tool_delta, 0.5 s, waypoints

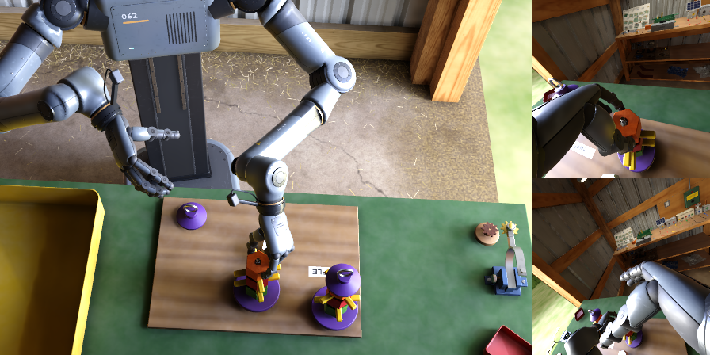R -152 1258 771, 89 45 -5, -9 7 -99, 96, tips 17 -13 122, 29 106 123, 6 107 125, -18 107 121. L 38 1561 689, -31 93 -18, -59 -4 81, 31, tips 17 -14 123, 26 -76 125, 6 -45 64, -14 -43 56. Camera 1750, 3 86 51, 100 -3 0

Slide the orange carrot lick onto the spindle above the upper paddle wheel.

R500500499500500500500 L499500503500500500506t500505500i501494500m500500501r500500500
